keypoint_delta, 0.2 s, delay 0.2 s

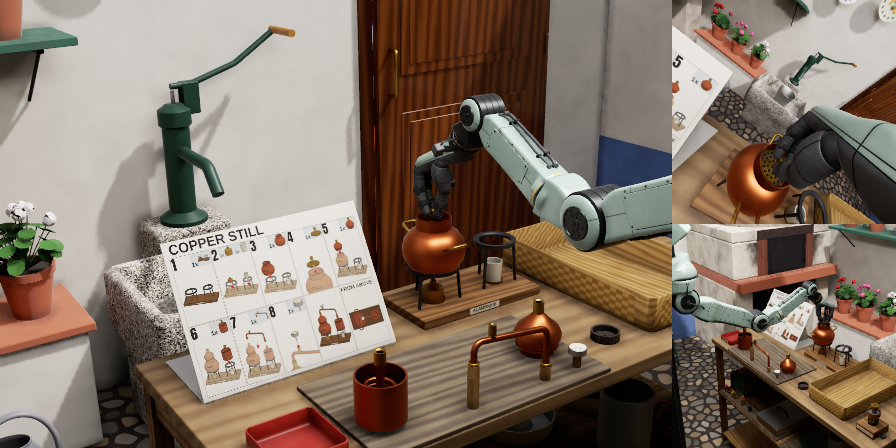R 185 635 1811, -1 100 3, -52 -3 86, 3, tips 20 45 148, 31 67 149, 8 68 150, -13 51 68. Base. Camera 1706, -1 34 94, 100 3 0

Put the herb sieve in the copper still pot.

R500501501502500496498500504t500499500i500501500m500501500r500500500 B500500500
